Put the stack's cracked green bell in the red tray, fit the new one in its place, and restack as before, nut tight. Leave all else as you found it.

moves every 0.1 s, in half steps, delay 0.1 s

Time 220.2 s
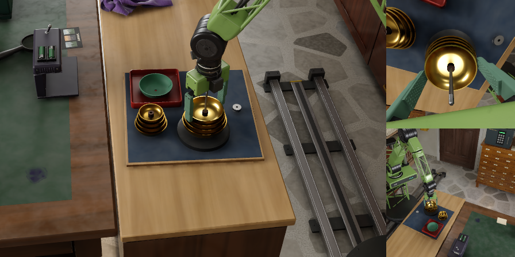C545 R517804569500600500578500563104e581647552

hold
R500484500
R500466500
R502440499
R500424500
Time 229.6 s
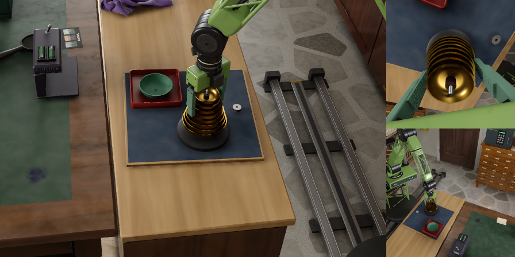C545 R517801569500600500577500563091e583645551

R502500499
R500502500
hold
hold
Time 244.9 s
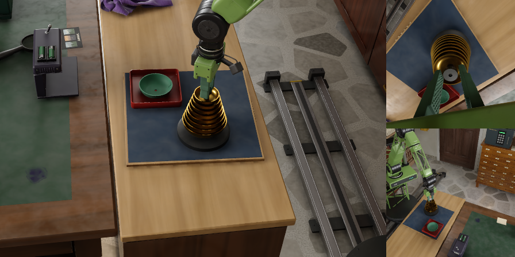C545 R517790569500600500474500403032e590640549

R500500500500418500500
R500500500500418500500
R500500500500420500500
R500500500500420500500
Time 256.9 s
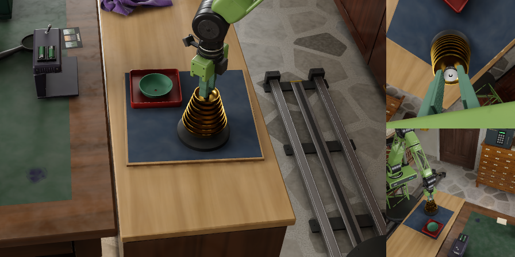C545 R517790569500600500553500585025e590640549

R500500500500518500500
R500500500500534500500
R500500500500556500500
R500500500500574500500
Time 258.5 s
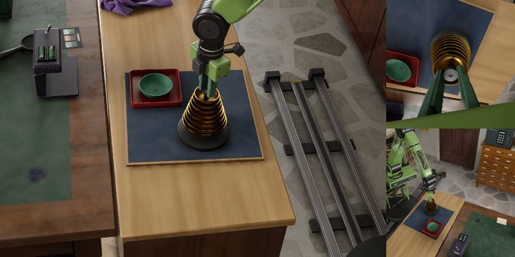C545 R517791569500600500553500415025e590640549

R500500500500580500500
R500500500500580500500
R500500500500582500500
R500500500500582500500
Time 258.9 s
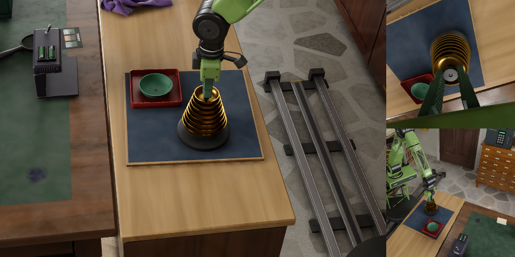C545 R517791569500600500494500400025e590640549

R500500500500582500500
R500500500500580500500
R500500500500580500500
R500500500500582500500
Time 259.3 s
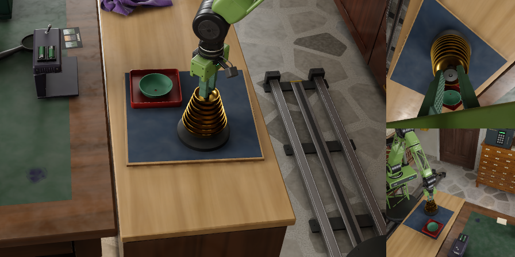C545 R517791569500600500437500422025e590640549

R500500500500582500500
R500500500500582500500
R500500500500582500500
R500500500500580500500
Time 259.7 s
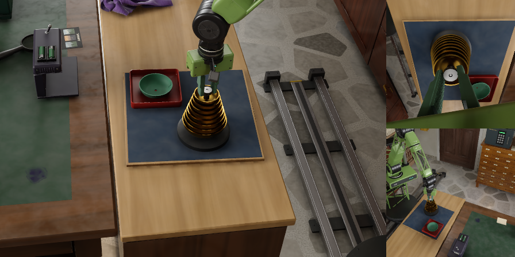C545 R517791569500600500404500473025e590640549

R500500500500580500500
R500500500500582500500
R500500500500582500500
R500500500500582500500
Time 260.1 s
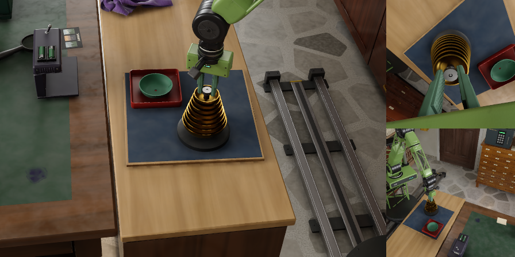C545 R517791569500600500406500534025e590640549

R500500500500582500500
R500500500500580500500
R500500500500580500500
R500500500500582500500
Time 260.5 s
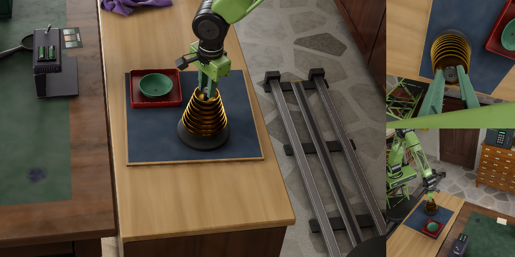C545 R517791569500600500443500582025e590640549

R500500500500578500500
R500500500500562500500
R500500500500544500500
R500500500500524500500
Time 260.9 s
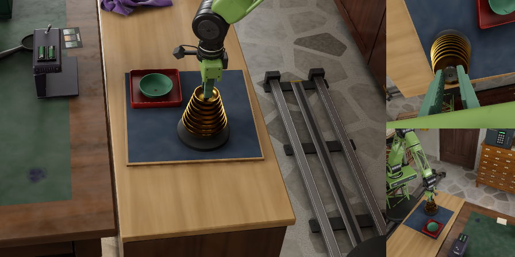C545 R517791569500600500491500600025e590640549

hold
hold
R500500500500500500510
R500500500500500500507
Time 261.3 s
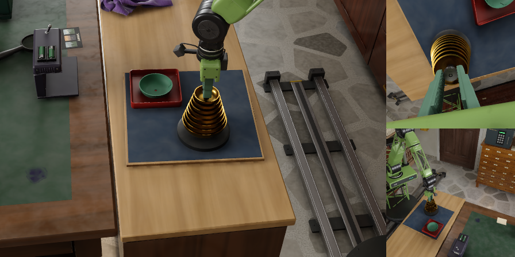C545 R517791569500600500498500600025e590640549

hold
hold
R500500500500496500500
R500500500500484500500
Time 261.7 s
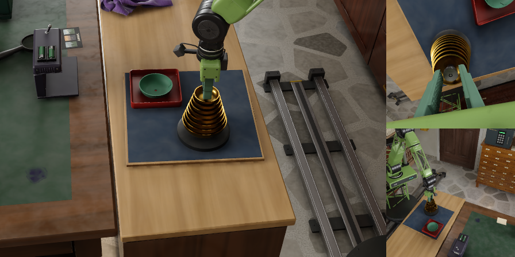C545 R517791569500600500497500600032e590640549

R500500500500468500500
R500500500500446500500
R500500500500428500500
R500500500500420500500
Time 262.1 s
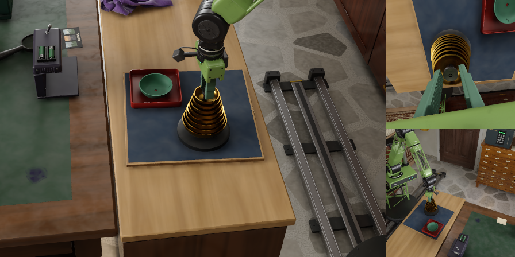C545 R517791569500600500467500594032e590640549

R500500500500418500500
R500500500500418500500
R500500500500418500500
R500500500500418500500
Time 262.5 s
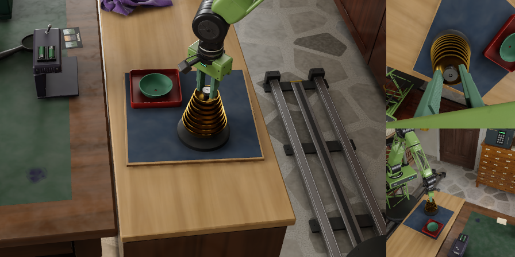C545 R517791569500600500418500557032e590640549

R500500500500420500500
R500500500500420500500
R500500500500418500500
R500500500500418500500
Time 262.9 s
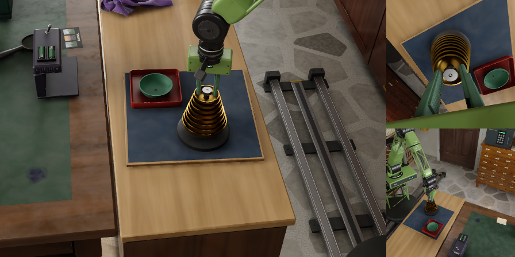C545 R517791569500600500400500499032e590640549

R500500500500420500500
R500500500500420500500
R500500500500418500500
R500500500500418500500
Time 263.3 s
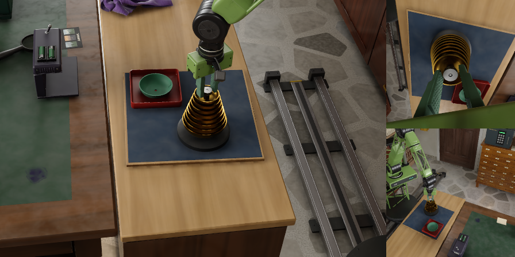C545 R517791569500600500419500442032e590640549

R500500500500420500500
R500500500500420500500
R500500500500418500500
R500500500500418500500
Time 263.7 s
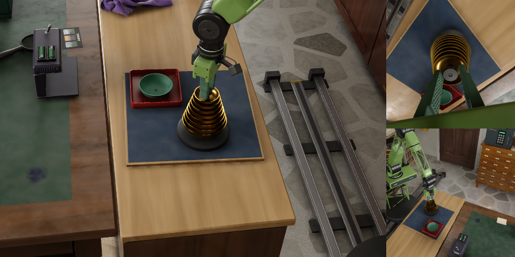C545 R517791569500600500468500405032e590640549

R500500500500418500500
R500500500500420500500
R500500500500420500500
R500500500500418500500
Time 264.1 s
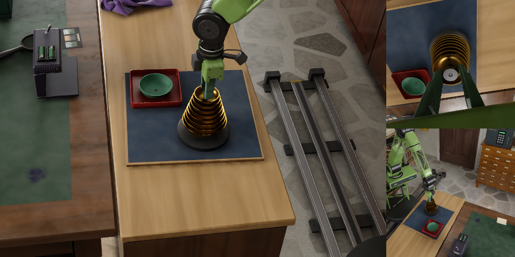C545 R517791569500600500528500404032e590640549

R500500500500418500500
R500500500500418500500
R500500500500420500500
R500500500500420500500
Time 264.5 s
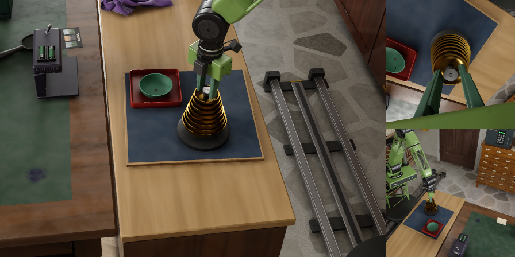C545 R517791569500600499579500439032e590640549

R500500500500418500500
R500500500500418500500
R500500500500420500500
R502500500500420500500
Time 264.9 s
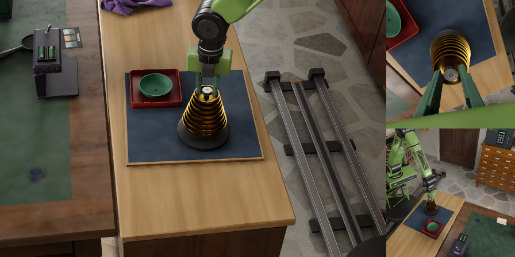C545 R517791569500600500600500495032e590640549

R502500500500418500500
R500500500500418500500
R498500500500418500500
R500500500500422502500
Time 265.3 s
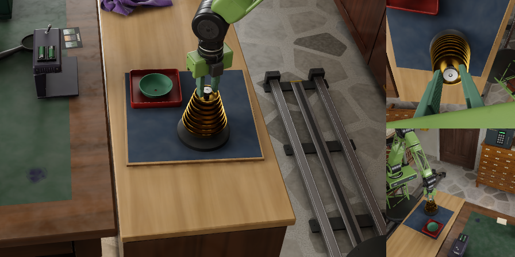C545 R517791569501600500584500554032e590640549

R500500500500436502500
R500500500500454500500
R500500500500476500500
hold
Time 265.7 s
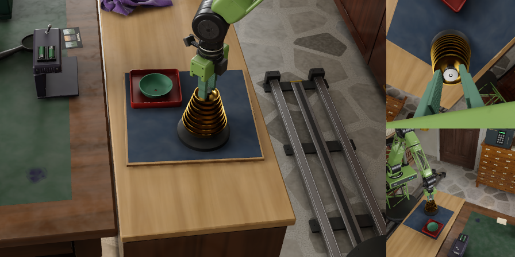C545 R517791569500600500554500584032e590640549

hold
R500502500500500500489
R500500500
hold
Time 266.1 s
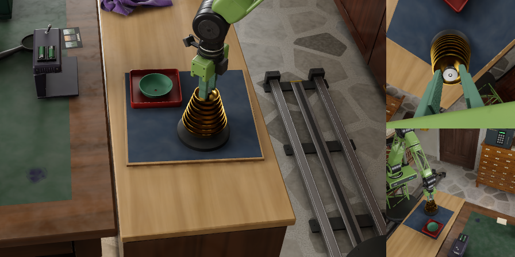C545 R517791569500600500553500585028e590640549

hold
R500500500500502500500
R500500500500514500500
R500500500500530500500
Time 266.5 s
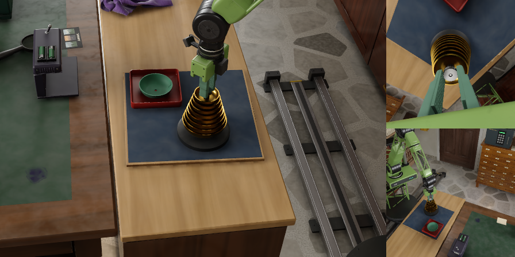C545 R517791569500600500554500584024e590640549

R500500500500552500500
R500500500500572500500
R500500500500580500500
R500500500500580500500
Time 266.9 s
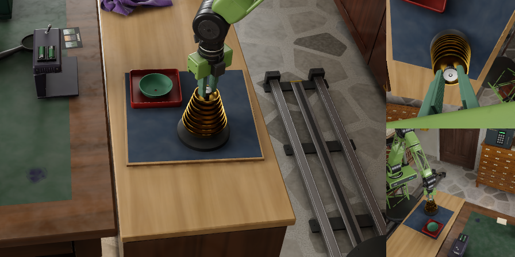C545 R517791569500600500585500553024e590640549

R500500500500582500500
R500500500500582500500
R500500500500582500500
R500500500500582500500
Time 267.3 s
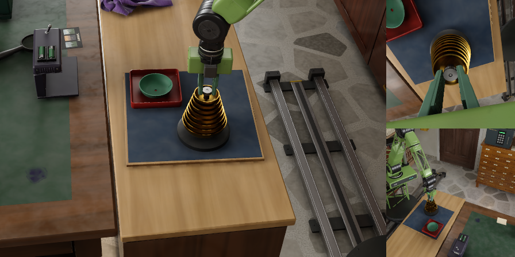C545 R517791569500600500600500494024e590640549

R500500500500580500500
R500500500500580500500
R500500500500582500500
R500500500500582500500
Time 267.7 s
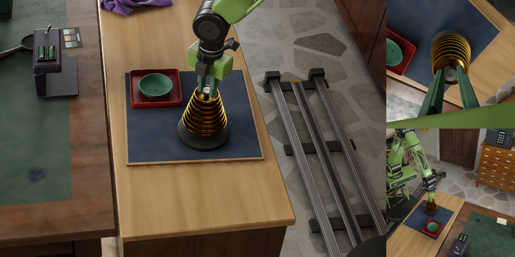C545 R517791569499600500578500438024e590640549

R500500500500582500500
R500500500500582500500
R500500500500580500500
R500500500500580500500
